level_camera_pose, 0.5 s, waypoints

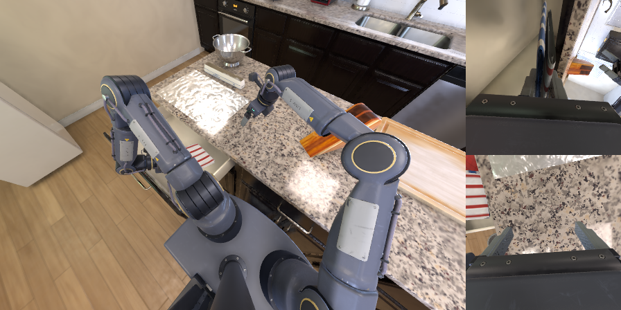R 87 493 485, -23 94 24, 73 0 69, 110. L -232 640 353, 86 41 32, 32 -90 29, 22. Camera 1536, 0 86 51, 100 0 0
R522623371477594524573500569110 L442660338586541532532410529022

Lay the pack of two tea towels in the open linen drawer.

L452681352585541532532410529000
